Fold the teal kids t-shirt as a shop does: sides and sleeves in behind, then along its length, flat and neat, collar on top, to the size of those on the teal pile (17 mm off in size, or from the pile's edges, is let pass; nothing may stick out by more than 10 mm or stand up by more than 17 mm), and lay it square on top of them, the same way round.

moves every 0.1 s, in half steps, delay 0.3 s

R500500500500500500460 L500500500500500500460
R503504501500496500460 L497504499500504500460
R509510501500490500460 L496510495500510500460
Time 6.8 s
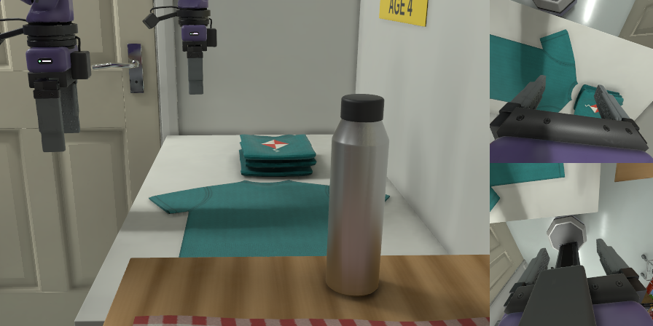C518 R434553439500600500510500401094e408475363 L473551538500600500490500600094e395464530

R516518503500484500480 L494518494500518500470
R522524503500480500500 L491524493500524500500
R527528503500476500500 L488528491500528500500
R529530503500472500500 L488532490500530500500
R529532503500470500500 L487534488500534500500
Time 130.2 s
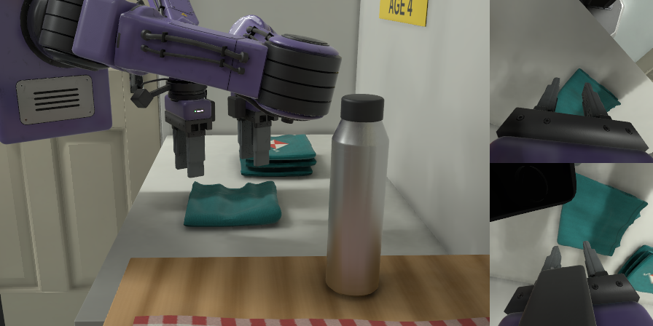C518 R503578497501600500451501587045e515526414 L474578481500600500451500587044e444487550

B500500513
B500500512
B500500511
B500500509
B500500507
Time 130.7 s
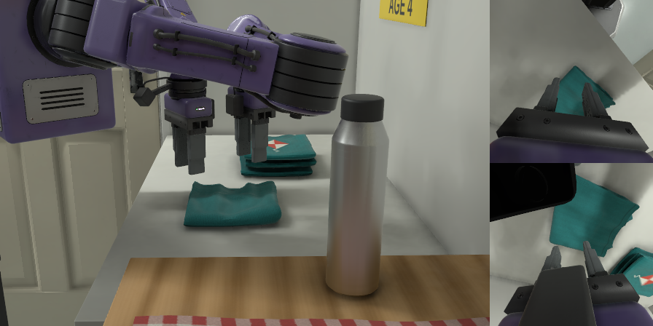C518 R502578502501600500447501585045e518526420 L474578485500600500447500585044e440487553

B500500506
hold
B500500502
hold
hold
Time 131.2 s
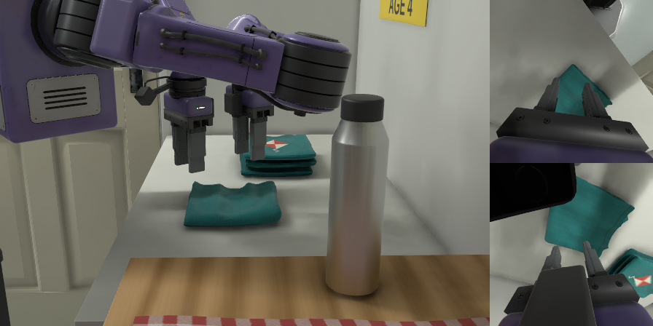C518 R501578505501600500445501583045e519526424 L473578487500600500444500583044e438487554

hold
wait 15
B494500500
B481500500
B464500500
B451500500
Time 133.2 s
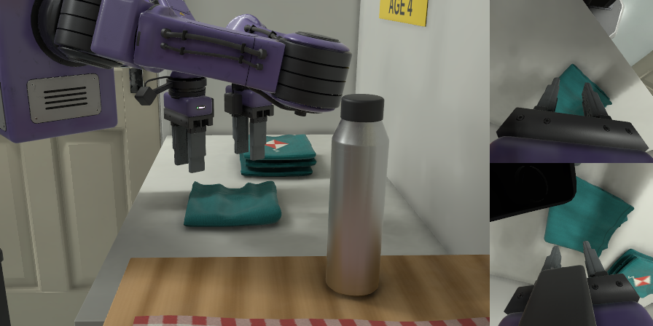C518 R501578505501600500445501583045e520526424 L473578487500600500444500583044e438487554

B445500499
B448500499
B458500499
B475500500
B491500503
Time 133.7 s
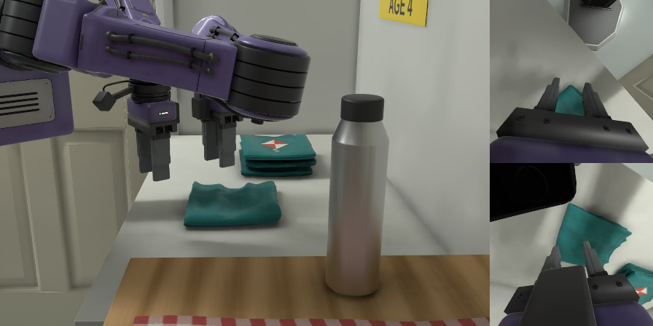C518 R484578492501600500445501583045e506526413 L457578474500600500444500583044e424487543

B500500513
B501500528
B500500545
R494498502 B500500559
L494498502 B500500569
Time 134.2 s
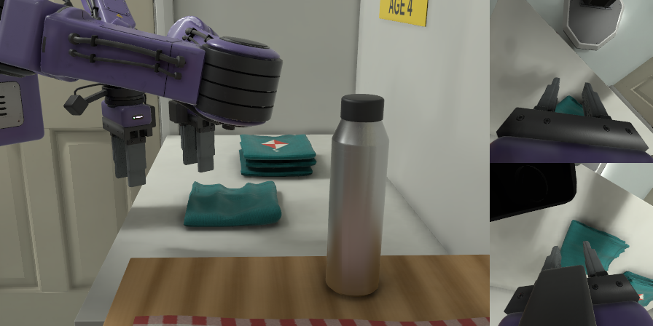C518 R478578489501600500443500582045e497526406 L450578470500600500443500582044e414487536

B500500575
B500500577
B500500575
R497498499 B500500570
B500500561
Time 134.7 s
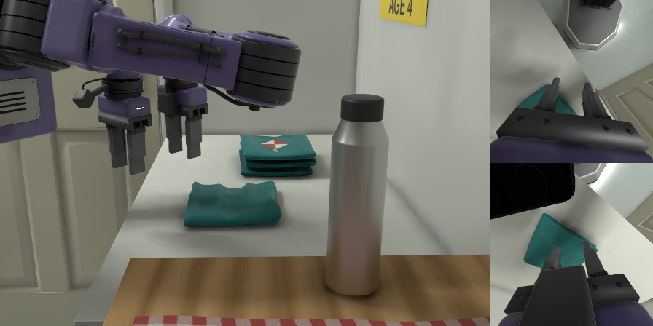C518 R468578511501600500426501568045e505526433 L445578487500600500426500567044e397487542

B500500548
R502500499 L502500499 B500500533
B500500517
R503500497 L503500497 B504500505
B513500499
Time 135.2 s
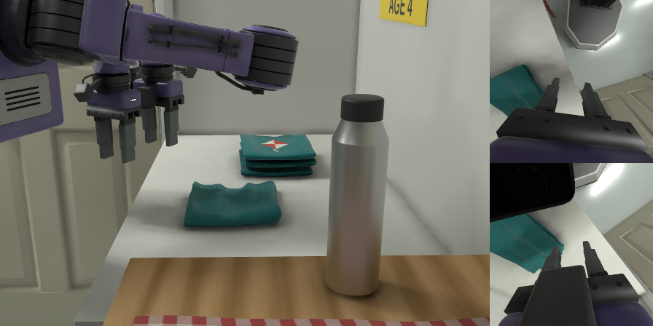C518 R454578530501600500414501550045e507526463 L437578501500600500413500550044e377487545

B526500499
B539500499
B551500499
B559500499
B565500499
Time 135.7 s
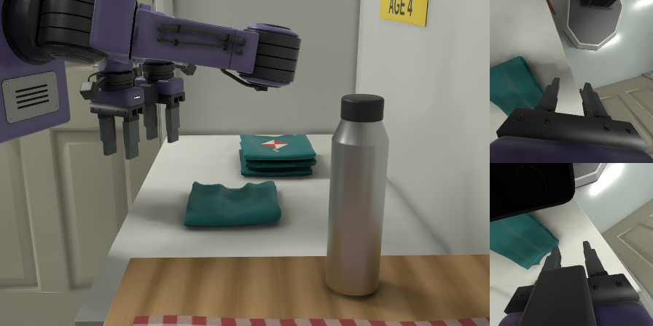C518 R455578536501600501413500549045e509526471 L439578507500600501413500548044e377487550

B568500499
B570500500
B568500500
B564500500
B557500499
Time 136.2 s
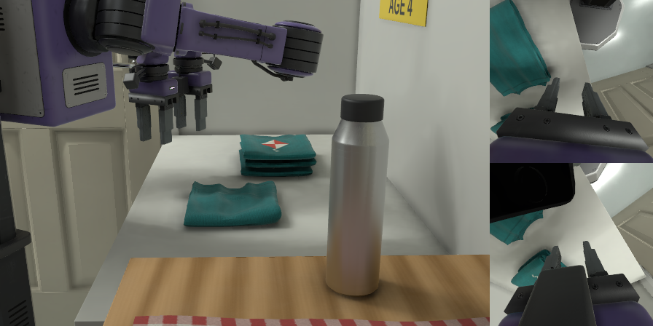C518 R469578565501600500413501549045e521526498 L452578536500600500413500549044e389487577

B548500499
B536500499
B524500500
hold
B503500496
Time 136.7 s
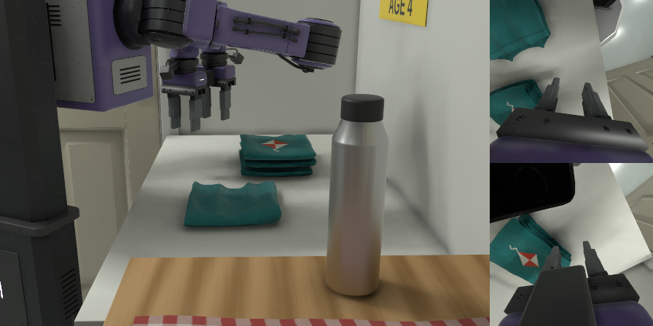C518 R481578592501600500413501549045e533526526 L465579563500600500413500549044e402487605

B499500488
B500500477
R502500499 L502500499 B500500467
B500500457
R504500499 B500500448
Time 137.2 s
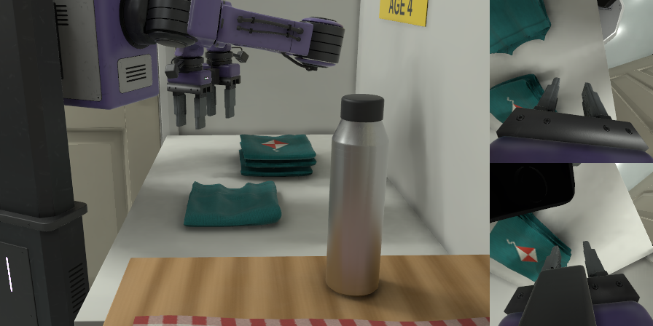C518 R483578594501600500414501551045e536526530 L467578565500600500414500551044e405487610

B500500440
B500500433
B500500427
B500500421
R499500498 B500500417
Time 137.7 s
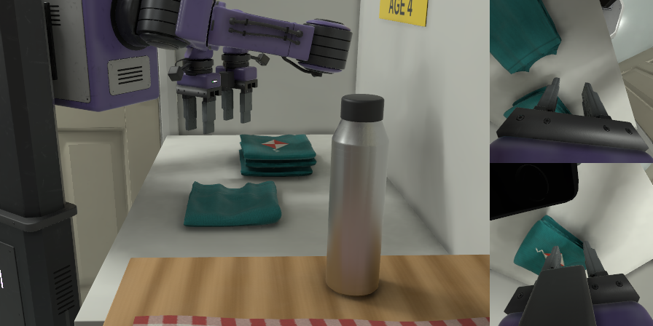C518 R495578579501600500424501565045e536526509 L473578554500600500424500565044e419487609

L499500498 B500500414
B500500413
L499500498 B500500412
B500500413
B500500415
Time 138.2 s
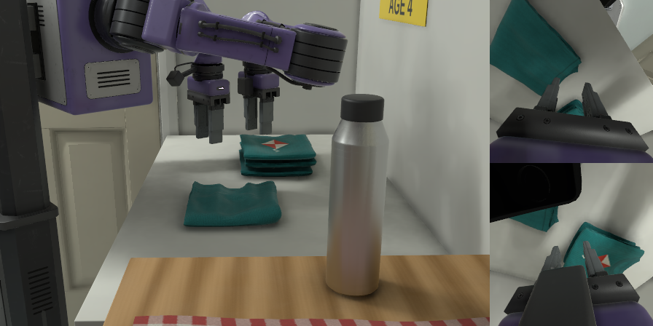C518 R507578551501600500445501584045e527526473 L479578533500600500445500583044e442487601

B500500419
B500500423
B500500429
B500500435
B500500443
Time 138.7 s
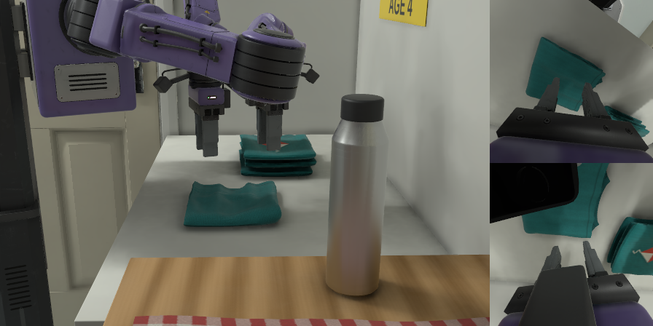C518 R511578519500600500472500596045e506526439 L479578510500600500472500596044e464487586

R501500502 B500500451
B500500461
B500500470
L501500504 B500500481
R499500504 B500500490
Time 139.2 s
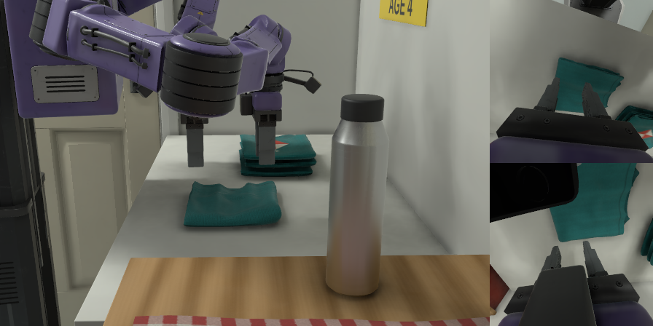C518 R508578497500600500492500600045e486526418 L475578495500600500492500600044e476487571

hold
hold
hold
hold
R500508500500500500503 L500508500500500500503
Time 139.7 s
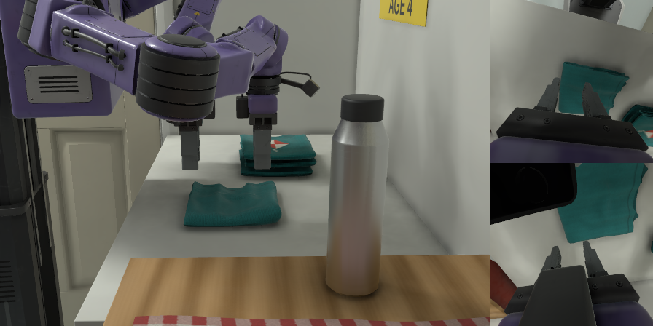C518 R506578492500600500497500600045e479526413 L474578492500600500497500600044e479487567

R501518502 L501518502
R501530502 L503530501
R503538503 L503538501500502500500
R503542501500502500500 L503542501
R503546501 L503546503e508530493
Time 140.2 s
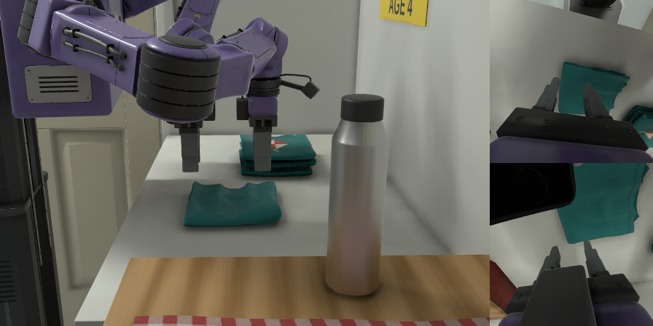C518 R507580493500600499497501600048e479527414 L474580492500600500497500600047e479487567

R503550501 L503548503
R503550503 L503550503
R503550503e493528505 L503550503500502500500e509540497
R503550503502502499500 L503550503e513552500
R503548503 L503548503e513550506
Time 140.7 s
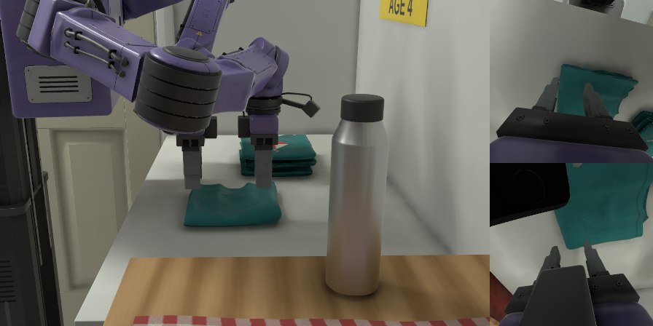C518 R507589493500600499498501600048e479530414 L474589492500600500498500600047e480492565

R503544503 L505544502e512550509
R503538503 L503538503499502498500e509544507
R503532501 L503532501e507540508
R501522502 L500522500e505532502
R500512500 L500512500e503518501
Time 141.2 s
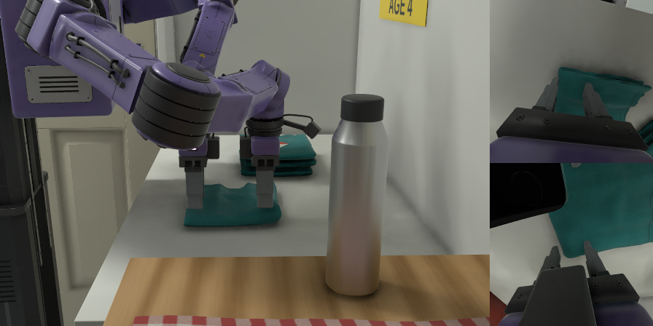C518 R508598494500600500499500600048e478535416 L475598493500600500499500600047e482500565

hold
hold
hold
hold
R501500504500502500496 L500502500
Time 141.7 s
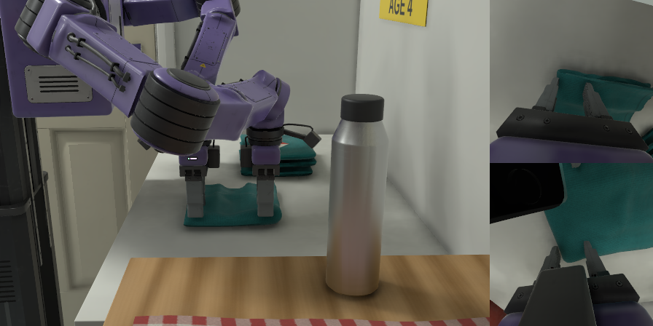C518 R508602494500600500499500600048e477537416 L475602493500600500500500600047e483506566

R502500506 L500504500
R500502506 L500508500
R499506504 L501510502
R499510503 L501512502
R500514500 L500512500
R500514500 L500510500499500503500e502514506
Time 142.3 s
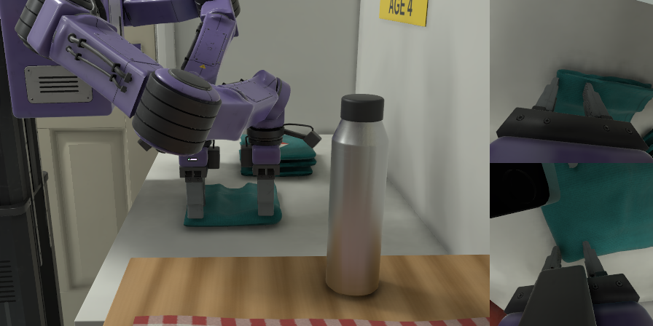C518 R508602494500600500500500600044e478537417 L475602493500600500500500600047e483506566

R500514500 L500508500e503518509
L500506500e504518511
L500502500500500500500
hold
hold
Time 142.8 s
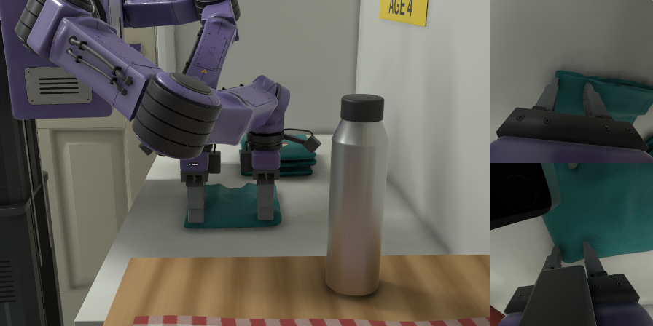C518 R508604495500600500500500600044e478539417 L475604493499600500500500600047e483508566

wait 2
R500504500 L501502502
L500504500
R500506500
R500506500 L500504500
R500506500
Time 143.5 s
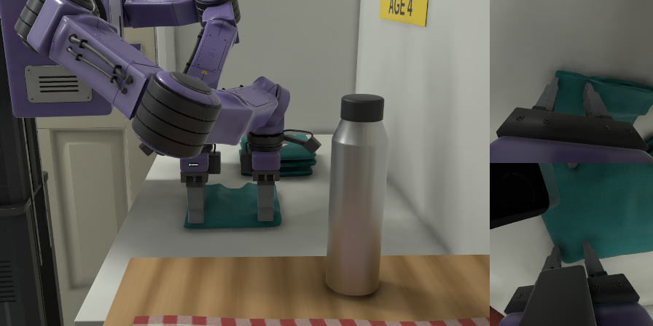C518 R508605495500600500500500600044e478538417 L476605493500600500500500600047e484510566

R500506500
L500502500
L500504500
hold
R500506500
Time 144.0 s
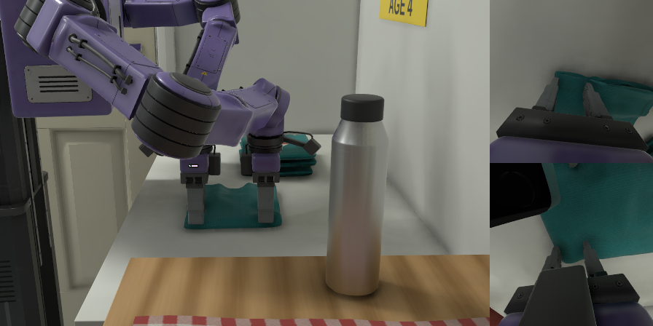C518 R508606495500600500500500600044e478539417 L475605493500600500499500600047e484510566

L500504500
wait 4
L500504500
hold
R499506498
R500506500 L501504502
R499506503 L501504504
R499506504499500503494 L500504506500500500494
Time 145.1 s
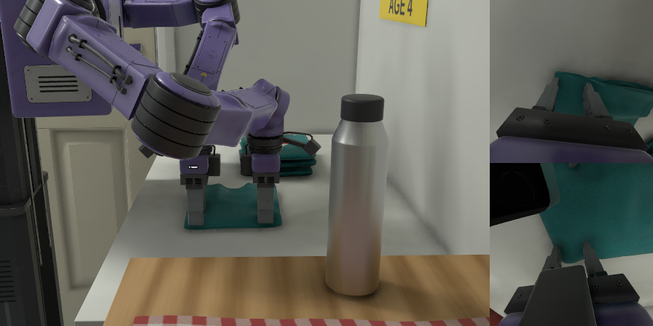C518 R508606495501600500500500600044e478539417 L475606493500600500499500600047e484510566

R499506504 L500504506
R500506506501500502490 L501504508500500500492
R500506506500500500496 L501506508
R500506506500500500497 L501506508500500500497
R500506506 L501504508
R500506506500500500495 L501504508500500500494
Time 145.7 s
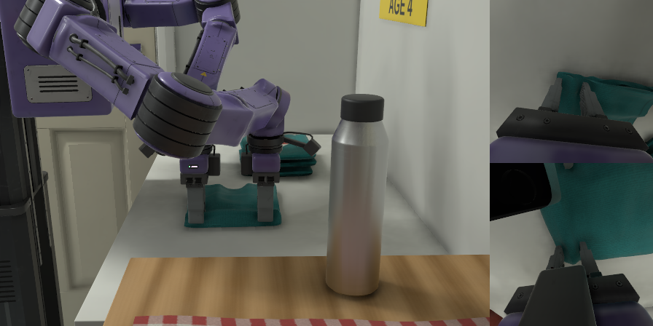C518 R508606495500600500500500600033e478539418 L475606494500600500499500600036e484510567

R501506508 L501506508
R500506506500500500495 L501506508500500500495
R500506506 L501506508
R500506506501500502495 L501506508501500502494
R501506508 L501506508
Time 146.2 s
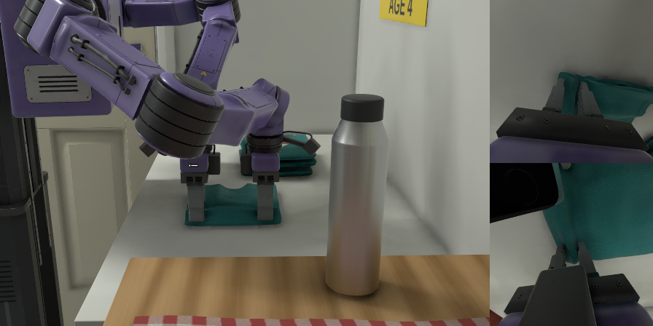C518 R508606497500600500500500600024e479539419 L475606495500600500499500600026e484509568

R500506506501500502494 L501506508501500502493
hold
L500506506500500500491
L501506504500500500491
R501508502500500500491 L501506504500500500494
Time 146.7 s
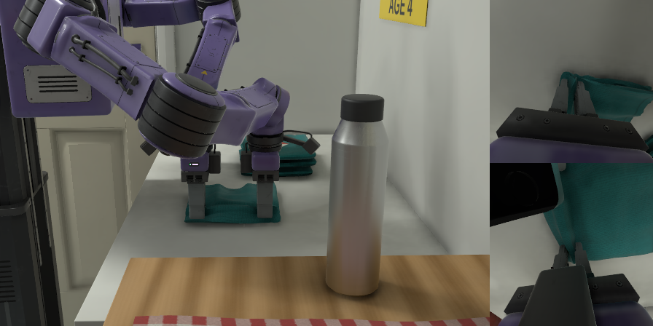C518 R508606498500600500500500600018e479539419 L475606496500600500499500600017e484509569

R501506502500500500491 L501506504502500499494
R503508501498500501494 L501506504502500499494
R503506501500500500494 L501506502503500501494
R503508501500500500495 L501506502501500502495
R502506499500500500495
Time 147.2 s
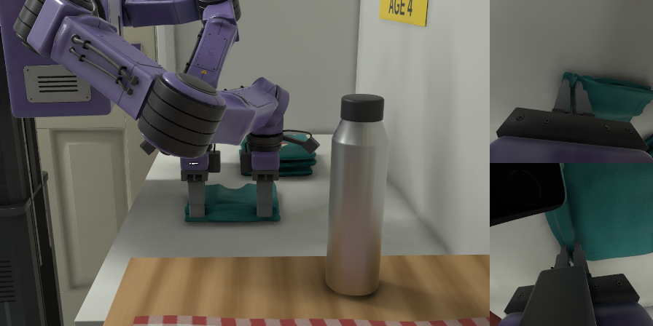C518 R508605498500600500500500600011e480539420 L475605496500600499499501600010e484508569

R502506499500500500495
hold
hold
hold
hold
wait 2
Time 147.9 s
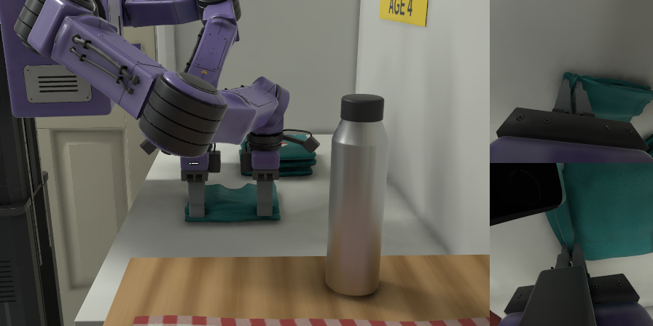C518 R508605498500600500499500600010e480539420 L475605496500600499499501600010e484508569

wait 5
R503500501 L501498504502500499500
R503490501 L501490504
R501478504 L502476506
R502468506 L501466508
R500454511 L500452511e501468521
R499444515 L497444516e501466527
R499436520 L499434522e500462530
R501430525 L499428526e498454537
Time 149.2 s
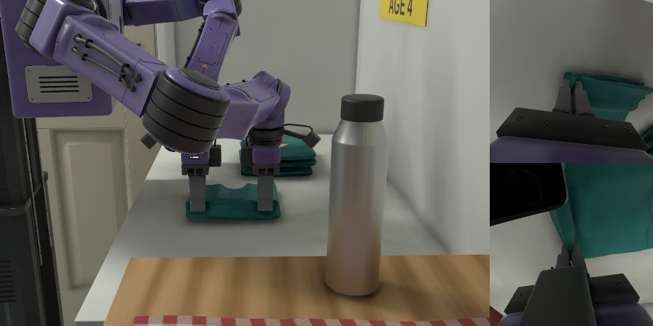C518 R508602498500600500499500600009e480538420 L476602497500600500499500600010e484506570

R500426530 L501424532e496450542
R500422534 L500420536e493448547
R501420538 L500418540e491448552
R500418542 L499418545e489448557
R500420547 L499418549e486450560
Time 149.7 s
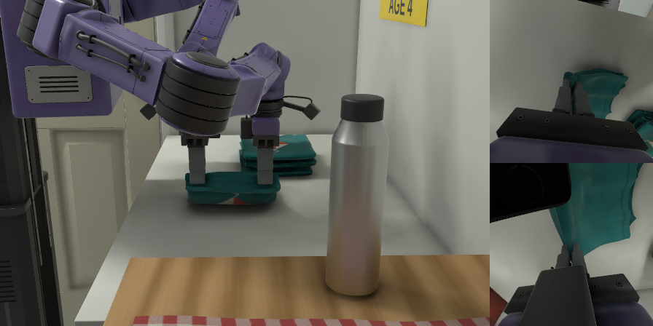C518 R508589503500600500499500600009e484533422 L476588502500600500499500600010e484498576

R500422553 L499420556e481450566
R499424558 L498422560e478454569
R498424560 L499422562e473456573
R498426560 L499424562e471460572
R498426560 L498426560e468464571
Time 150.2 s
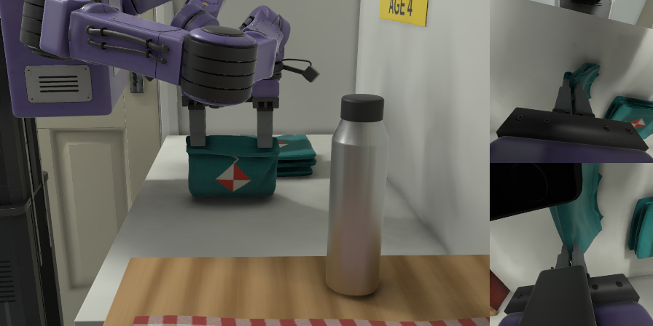C518 R508574510500600500499500600009e491525428 L476574510500600500499500600010e482487588

R499428558 L498428558e465466568
R500428553500502500500 L498428554e463468564
R500430547 L499428549e463470556
R498430543 L498430543e464472549
R499434539 L498434537e466476542
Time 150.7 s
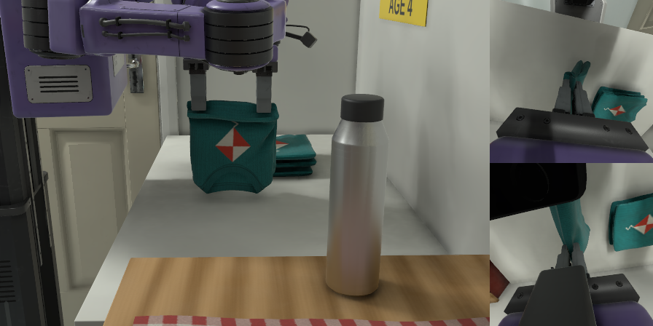C518 R508558523500600500500500600009e497515440 L475557523500600500499500600010e476479603

R499440532 L499442532e469480537
R500458523 L499460522
L500478513
hold
hold
